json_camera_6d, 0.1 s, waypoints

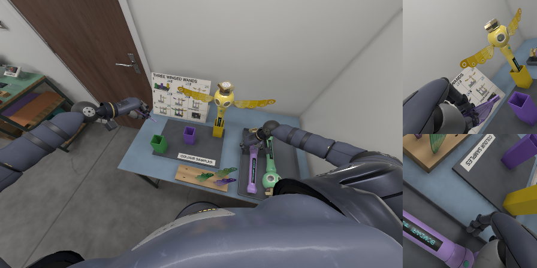R 301 89 793, 42 51 75, -88 2 48, 73, tips 15 1 124, 24 89 125, 7 90 125, -10 40 66, -22 39 60. L -254 -86 627, 28 31 91, -61 79 -8, 0, tips 16 -40 124, 22 -50 126, 5 -49 125, -12 -47 122, -27 -49 109. Base. Head -16 57. Camera 810, 0 -54 -84
{"right": {"position": [0.301, 0.089, 0.793], "rotation": [-0.228, 0.858, -0.460, -0.880, 0.021, 0.475], "gripper": 0.073, "thumb": [0.015, 0.001, 0.124], "index": [0.024, 0.089, 0.125], "middle": [0.007, 0.090, 0.125], "ring": [-0.010, 0.040, 0.066], "little": [-0.022, 0.039, 0.060]}, "left": {"position": [-0.254, -0.086, 0.627], "rotation": [0.741, 0.528, -0.414, -0.608, 0.790, -0.081], "gripper": 0.000, "thumb": [0.016, -0.040, 0.124], "index": [0.022, -0.050, 0.126], "middle": [0.005, -0.049, 0.125], "ring": [-0.012, -0.047, 0.122], "little": [-0.027, -0.049, 0.109]}, "base": [0.000, 0.000, 0.000], "head": [-0.280, 0.995]}

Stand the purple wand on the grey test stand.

{"right": {"position": [0.320, 0.111, 0.826], "rotation": [-0.228, 0.858, -0.460, -0.880, 0.021, 0.475], "gripper": 0.054, "thumb": [0.015, 0.012, 0.124], "index": [0.024, 0.078, 0.125], "middle": [0.006, 0.080, 0.125], "ring": [-0.010, 0.040, 0.066], "little": [-0.021, 0.039, 0.059]}, "left": {"position": [-0.253, -0.086, 0.626], "rotation": [0.740, 0.532, -0.411, -0.611, 0.787, -0.082], "gripper": 0.000, "thumb": [0.020, -0.073, 0.105], "index": [0.018, -0.027, 0.114], "middle": [0.005, -0.041, 0.120], "ring": [-0.011, -0.042, 0.119], "little": [-0.027, -0.049, 0.109]}, "base": [0.001, 0.000, -0.001], "head": [-0.276, 0.994]}
